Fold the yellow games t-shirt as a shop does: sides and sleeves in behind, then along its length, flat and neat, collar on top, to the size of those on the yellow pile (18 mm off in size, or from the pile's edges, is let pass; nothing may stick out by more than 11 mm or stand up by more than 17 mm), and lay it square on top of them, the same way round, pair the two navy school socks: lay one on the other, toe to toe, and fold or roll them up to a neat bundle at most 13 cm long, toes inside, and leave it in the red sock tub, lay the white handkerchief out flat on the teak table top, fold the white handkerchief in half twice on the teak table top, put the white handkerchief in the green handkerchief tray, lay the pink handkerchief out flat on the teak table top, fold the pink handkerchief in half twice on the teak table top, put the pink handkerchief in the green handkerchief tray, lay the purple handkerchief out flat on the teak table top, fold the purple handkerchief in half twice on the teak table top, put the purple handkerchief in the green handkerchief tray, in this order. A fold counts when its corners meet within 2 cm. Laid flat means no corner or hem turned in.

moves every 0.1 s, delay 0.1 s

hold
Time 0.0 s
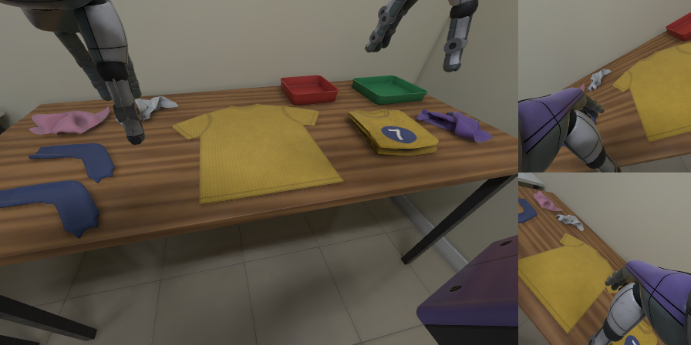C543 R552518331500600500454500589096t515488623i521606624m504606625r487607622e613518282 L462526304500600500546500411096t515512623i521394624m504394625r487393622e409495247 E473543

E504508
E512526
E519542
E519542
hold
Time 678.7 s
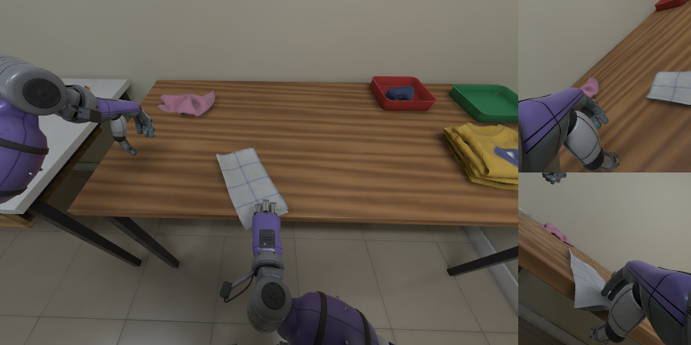C552 R500629308502579561502439579050t515514624i521579625m504580625r487580622e569604228 L426586342500600500475499403050t515485624i521421625m504421626r487421622e391568257 E500552

R500508497516500500500
R500507498515500499500
R500506500511500499500
Rm501497500
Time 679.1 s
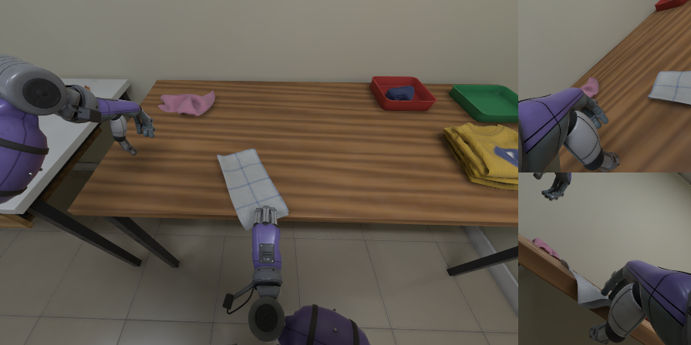C552 R500630307502563578501422563051t515514624i521580625m503580625r487580622e568604226 L426586342499600500475499403050t515485624i521421625m504421626r487421622e391568257 E500552

R500502500501500500500
Ri500498501
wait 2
Ri500498500
hold
Rt500503499i500497499m500498499r500495500
R500500500t501513498i500492498m500496499r500494500
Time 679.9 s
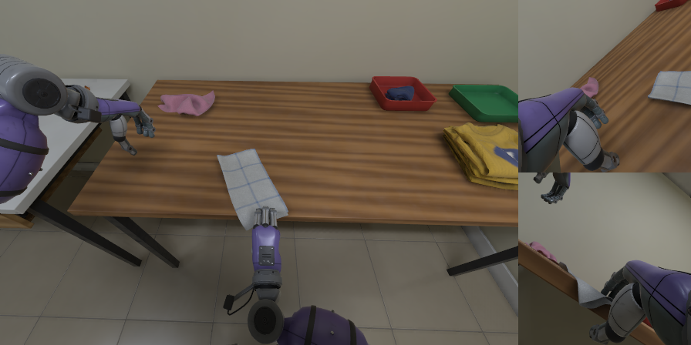C552 R500631308502561579501421561050t515514624i521580626m504580625r487580622e568604226 L426586342499600500475499403050t515485624i521421625m504421626r487421622e391568257 E500552

R500499501t500504500i500494500m500495500r500496500
R501499501r500498500
R501499501t499500501i500496500m500496500r500496500
R501499501t499500500i500498500m500499500r500496500
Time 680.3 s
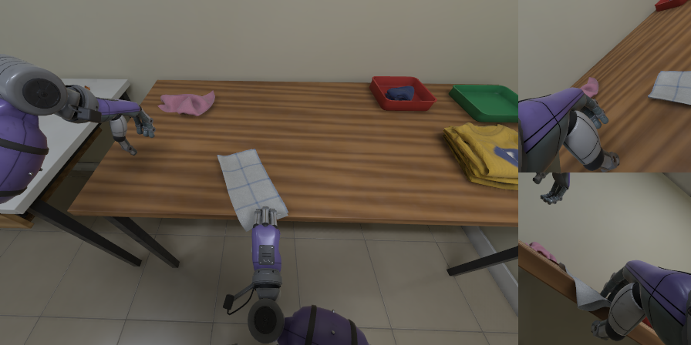C552 R500630308502561579501421561041t515520624i521576626m504576625r487575622e568604226 L426586342499600500475499403050t515485624i521421625m504421626r487421622e391568257 E500552

R500498501t501513498i500492499m500496499r500495500
R500498501499500500500t500501500i500497500m500498500r500498500
R500498501t500503500i500494500m500495500r500495500
R501498501t500501501i500495500m500496500
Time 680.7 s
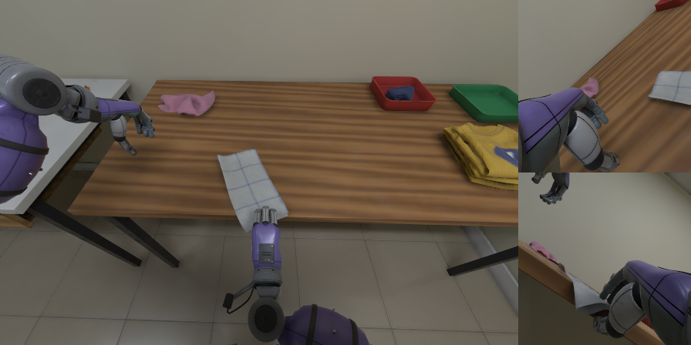C552 R500629308502562579501421562031t515526624i521572625m504573625r488570622e568604226 L426586342499600500475499403050t515485624i521421625m504421626r487421622e391568257 E500552

R500497501i500494500m500495500r500494500
R500498501t500503500i500493499m500495500
R500498501t500504500i500494499m500496500r500494500
R500498501i500494500m500495500r500494500
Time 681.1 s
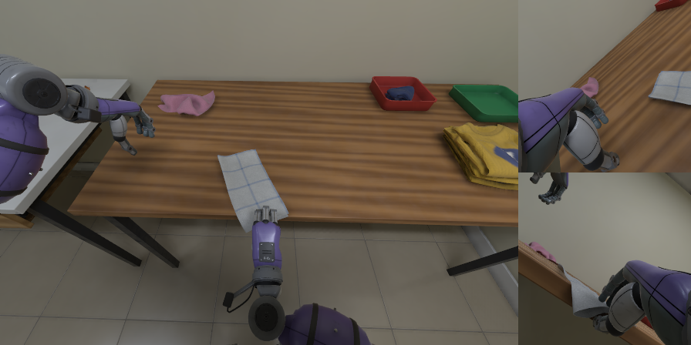C552 R500628308502562579501421562023t515528624i521566626m504566625r487564622e568604226 L426586342499600500475499403050t515485624i521421625m504421626r487421622e391568257 E500552

R500498501t500503500i500495500m500495500r500494500
R500498501t500504500i500495500m500495500r500493499
R500498501i500493499m500495500r500493499
R500498502t499504500i500494500m500495500r500493499
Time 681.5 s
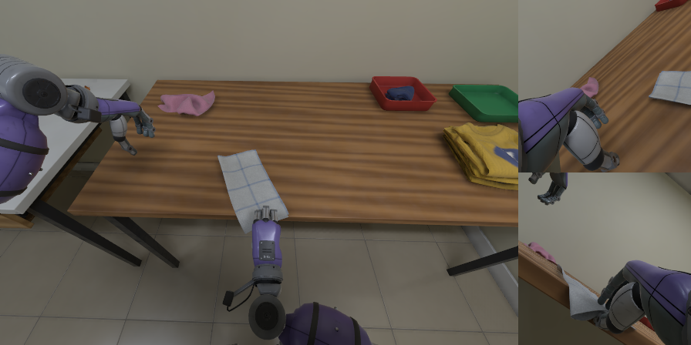C552 R500627309502562579501421562013t516533624i521561626m504561625r487558622e569604227 L426586342499600500475499403050t515485624i521421625m504421626r487421622e391568257 E500552

Rt499504500i500494500m500495500r500494499
Rt500504500i500494500m500495500r500494499
R500501500t500505500i500493499m500495500r501494499
Rt500505500i500492499m500494500r501494499
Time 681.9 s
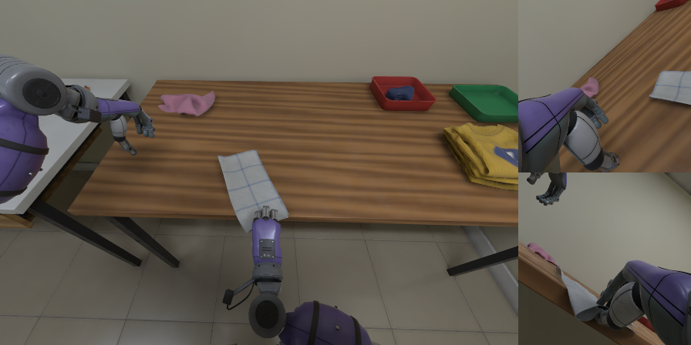C552 R500626309502562579501421562004t515537625i521555627m504556626r487553622e569604227 L426586342499600500475499403050t515485624i521421625m504421626r487421622e391568257 E500552

R500502500t500506500i500496499m500493499
Rt500508500m500494499r500498499
Rt501513496i499491497m500494497r501497499
Rt502519493i498486496m501491496r501496498
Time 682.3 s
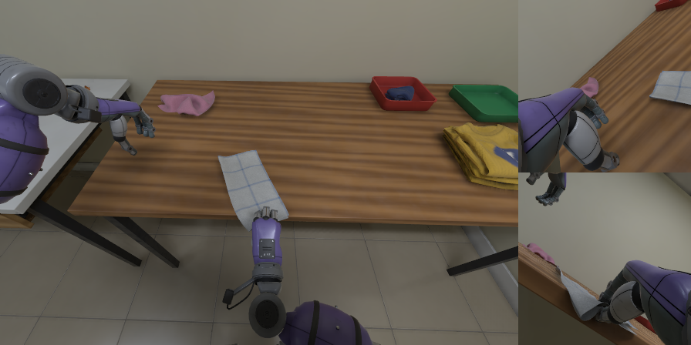C552 R501625309502561579501421561001t514538626i522554627m504554628r487551622e569604227 L426586342499600500475499403050t515485624i521421625m504421626r487421622e391568257 E500552

Rt502513495i498489496m501492496r501497499
Rt501511496i499491497m500493497
Rm500493497
Rt502513496i499492497
hold
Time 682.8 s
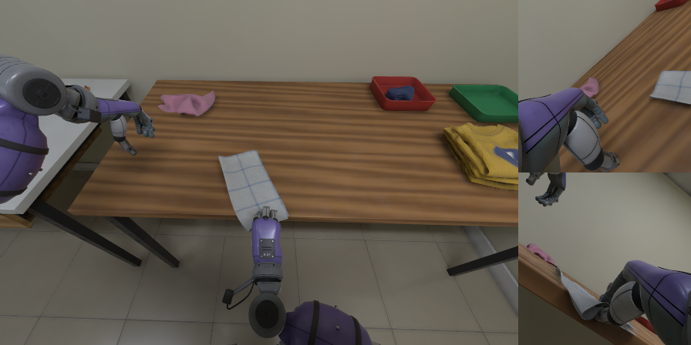C552 R500625310502561579501421561000t514537626i522552626m504553627r488549622e569604227 L426586342499600500475499403050t515485624i521421625m504421626r487421622e391568257 E500552

R500502500498500499500
R500496500496501498500t502514496e501499502
R500490500494500498500t502515495i500491497
R499486502493500498500t502516495
R499484504492500497500t502517494i499492497m501494497r500499499
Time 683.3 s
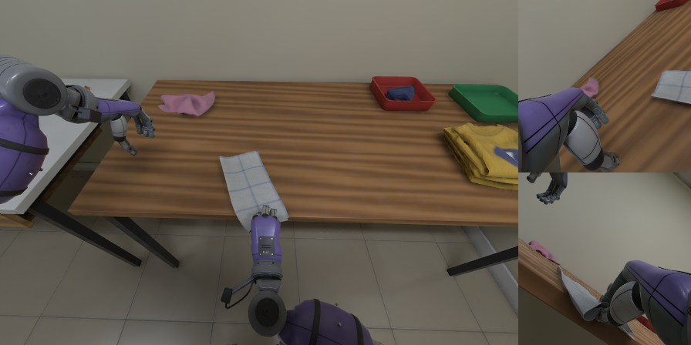C552 R500623309503565576500424565000t514537626i521550625m504552627r488548622e569603228 L426586342499600500475499403050t515485624i521421625m504421626r487421622e391568257 E500552

R498482506490501497500t502518494i498491497m501493497
R498481508488501496500t502519493i498490496
R496481511486500495500t503520493i499489496
R495482513485500494500t503522492m500493496
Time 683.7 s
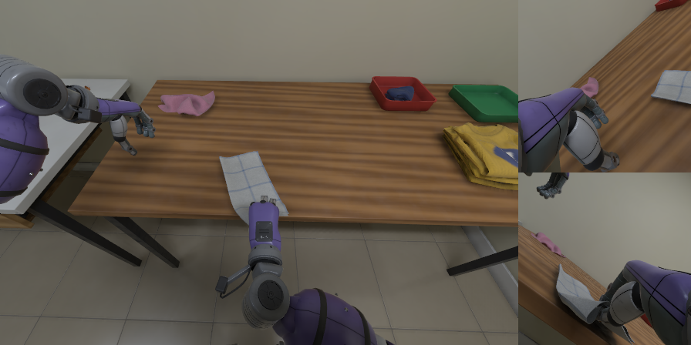C552 R500616311507575565497435576000t514537626i521550625m504552626r488547621e566604229 L426586342499600500475499403050t515485624i521421625m504421626r487421622e391568257 E500552

R494482516483500494500t503523492i499489496m500492496e475502528
R493482519482500494500t503524491i499488495
R493485520483500493500t503525491i499487495
R492487520483500493500t503527490
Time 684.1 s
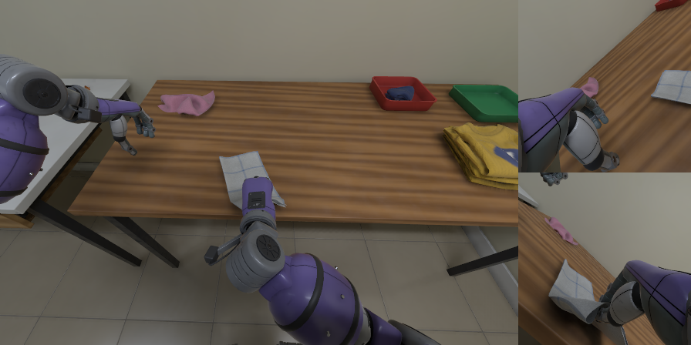C552 R498609317514588546492455589000t514537626i521550625m504552626r488547621e556605240 L426586342499600500475499403050t515485624i521421625m504421626r487421622e391568257 E500552

R492489520483500494500t503528489i496487494m501491495r500499500
R492491521484499494500t503529488m501490495e473485536
R492493521485499494500t504530488i496486494e480481540
R492493522484500494500t505530487i499483492m501490495r500499500e483476544
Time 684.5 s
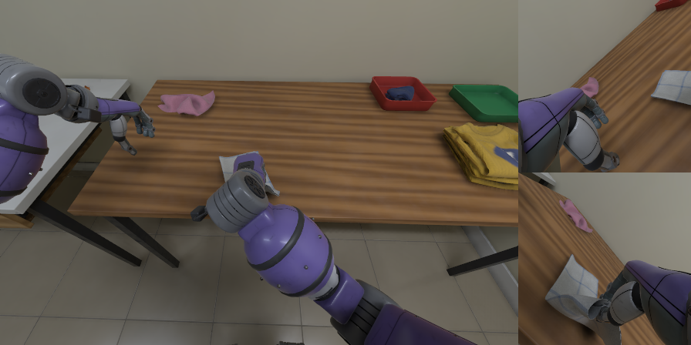C552 R495605325523595523488479597000t513538625i520551626m504552626r488547621e543601254 L426586342499600500475499403050t515485624i521421625m504421626r487421622e391568257 E500552

R492496523483500494500t505531487i500482492e484473542
R491497524484500495500t506532486i500481492m501489495r500499499e485470539
R491502523487500496500t505533485r500498499e489473532
R492505523490500496500t505534484i498480491m500488494e491475527
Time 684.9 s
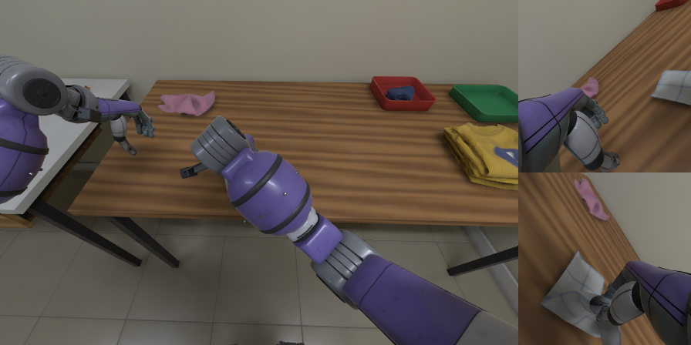C552 R491603334531595500487504599000t513538625i521551626m505552626r488546620e535589272 L426586342499600500475499403050t515485624i521421625m504421626r487421622e391568257 E500552

R492508523491500497500t505535483i497481491e491474524
R492510522491500497500t505536482e490474521
R493512519491500497500t506537482i498479490m502487493r501499500e489475518
R494511516492500498500t506537481e489477515
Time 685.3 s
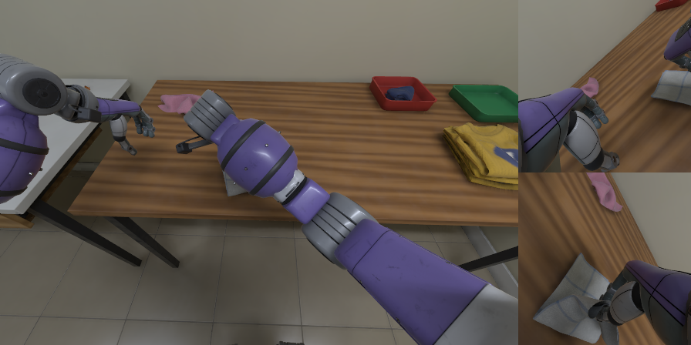C552 R488606343537592486488520597000t513539625i521550626m503552627r488544620e531578283 L426586342499600500475500403050t515485624i521421625m504421626r487421622e391568257 E500552

R495509514494500498500t506537481i497478489e489479511
R497507510496500499500t506538480m497486492e492485507
Rt506539479i497478489
Ri497477488
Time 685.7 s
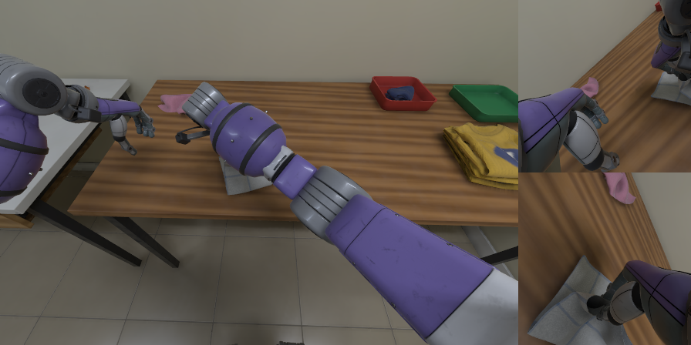C552 R486610348540588476489530595000t514540625i522550625m509553627r489543620e526569288 L426586342499600500475499403050t515485624i521421625m504421626r487421622e391568257 E500552

Rt506540478m496485492r500499499
Rt507541476i496476487m496484491
Rt507542476i497475487
Rt508542475i497474486m501484491
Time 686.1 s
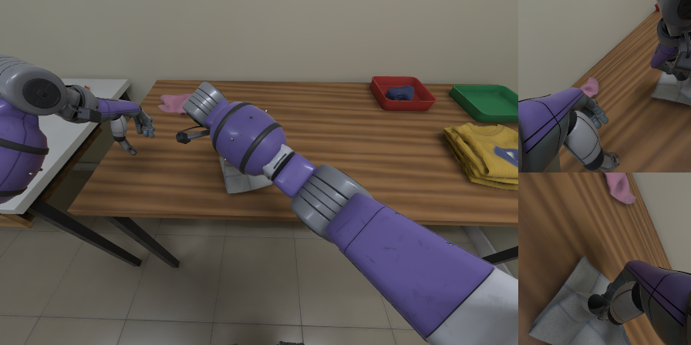C552 R486610349540589476489530595000t513541624i521550626m504552627r489542619e526569288 L426586342499600500475499403050t515485624i521421625m504421626r487421622e391568257 E500552

Ri496474486
Rt509543473i496473485
Rt509544473
Rt509544472m502483490
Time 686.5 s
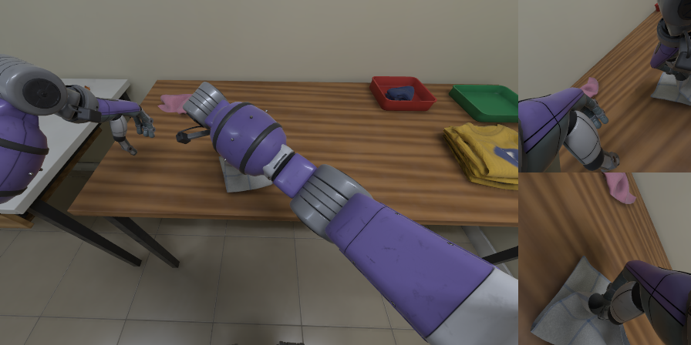C552 R486610349540589476489530595000t513542624i522550626m504552627r489542619e526569288 L426586342499600500475499403050t515485624i521421625m504421626r487421622e391568257 E500552

hold
Ri496472484
hold
R499501502
R497503506e497492504
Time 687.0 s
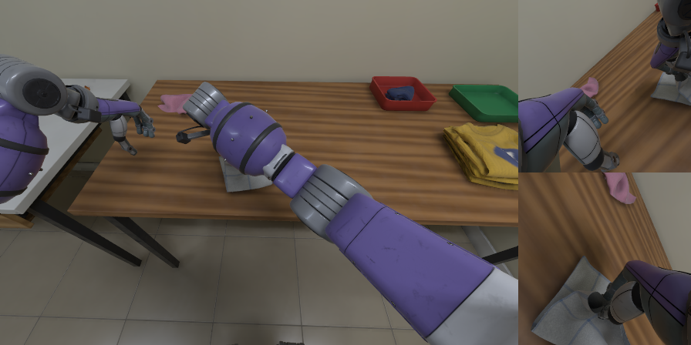C552 R486610349540589476489530595000t513543624i522550626m503552627r489542619e526569288 L426586342499600500475499403050t515485624i521421625m504421626r487421622e391568257 E500552

R495506510501500500500e495487506
R494508513e493485506
R493510513502500501500e491485505
R494512511e491487503
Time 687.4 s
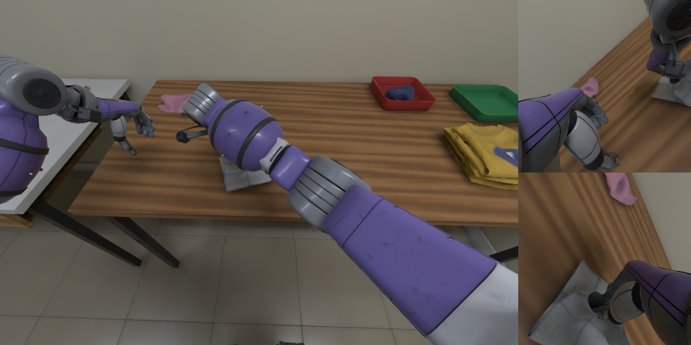C552 R484613352540589477489530595000t513543624i521550626m503552627r489542619e524564290 L426586342499600500475499403050t515485624i521421625m504421626r487421622e391568257 E500552

R496512509502500501500e491491502
R497512506e492494500
R498511505e492495500
R499510503e494496499
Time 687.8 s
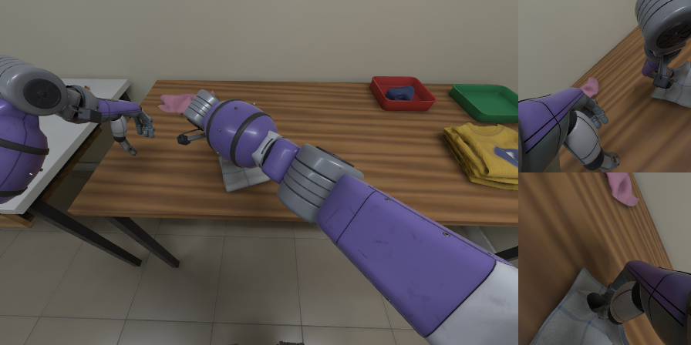C552 R482618356539589479489528595000t513543624i521550626m503552627r489542619e520559291 L426586342499600500475499403050t515485624i521421625m504421626r487421622e391568257 E500552

R500509501e496499499
Re499500500
hold
hold
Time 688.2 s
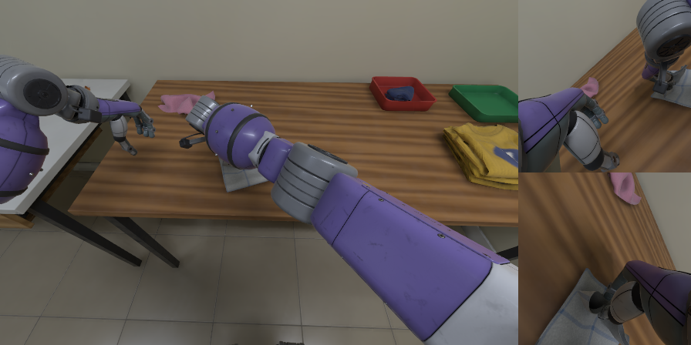C552 R482621357539590479489528595000t513543624i521550626m503552627r489542619e518558291 L426586342499600500475499403050t515485624i521421625m504421626r487421622e391568257 E500552

R500500501501500502500
R500500503502501504500t508537478i497477488m502487492r500502501
R501501503503501506500t505517492i499492496m501497496r499510502e519506505
R501500503503501508500t503504499i499499499m502499498r499509502
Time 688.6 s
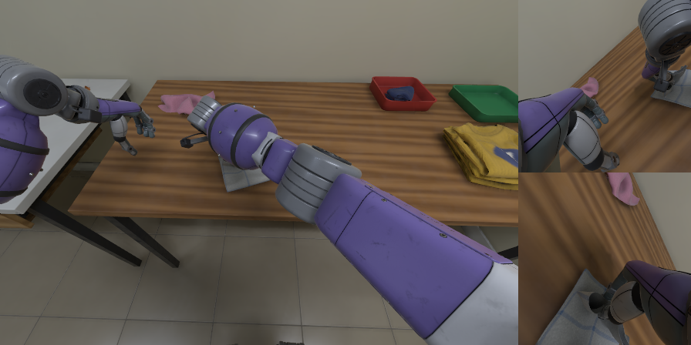C552 R482621358537591480489526596000t512543624i521550626m503552627r489543619e520559291 L426586342500600500475499403050t515485624i521421625m504421626r487421622e391568257 E500552

R502500503503501508500t503493501i500510501m501505499r499509501
R501500502503501508500t503496501i499503499m501501499r499505501e521506503
R501499502504500508500t503490500i499508498m501506499r500508501
R501498503504500508500t501497500i500501499m501502500r500504501e520503503
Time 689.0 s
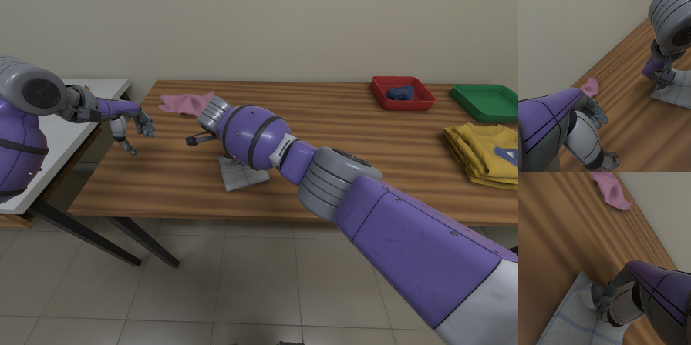C552 R482621359526595484487520597002t515539625i521557626m504556625r488553621e529562293 L426586342500600500475500403050t515485624i521421625m504421626r487421622e391568257 E500552

R501498504503501509500t500493500i500506501m500506501r500508500
R500497505503501509500t499497500i500503501m500503500r500505500
R499498506503501508500t499492500i500508500m500508500r500509500e513502501
R499497507503501508500t500499500i500501500m500502500r500502500
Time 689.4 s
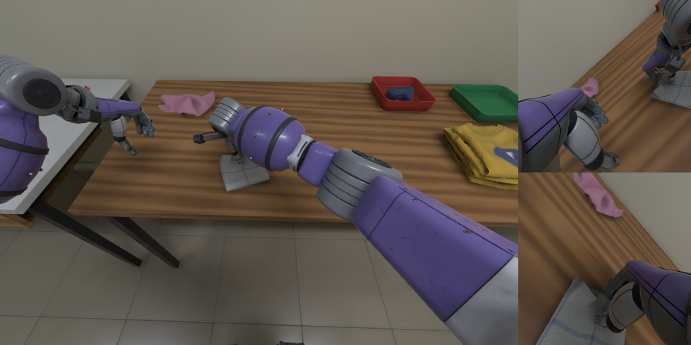C552 R482621361514598489486513598014t515532624i521561626m504561625r487562621e537564293 L426586342499600500475499403050t515485624i521421625m504421626r487421622e391568257 E500552

R499497508503501508500t500494500i500505500m500506500r500505500
R499497510503501507500t500498500i500502500m500502500r500502500
R497497511502500505500t500492500i500508500m500507500r500507500
R496497512501500502500t500498500i500502500m500501500r500501500
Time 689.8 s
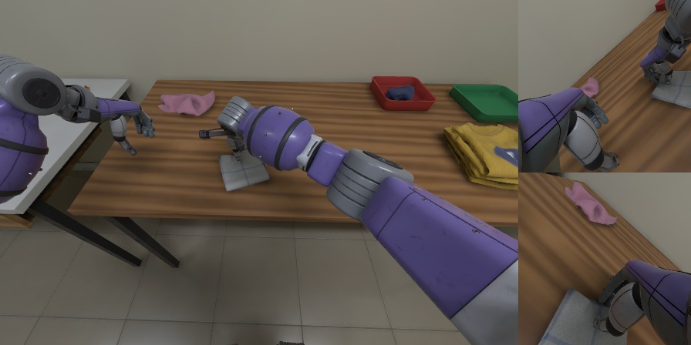C552 R481619365502600494486507599025t515527624i521566625m504567625r487567622e540564294 L426586342500600500475499403050t515485624i521421625m504421626r487421622e391568257 E500552

R496497511t500494500i500506500m500506500r500506500
R497494511t500498500i500501500m500502500r500502500e490487504
R497489509t500493500i500507500m500507500r500507500e494483506
R498483507t500492500i500507500m500507500r500507500e499483507
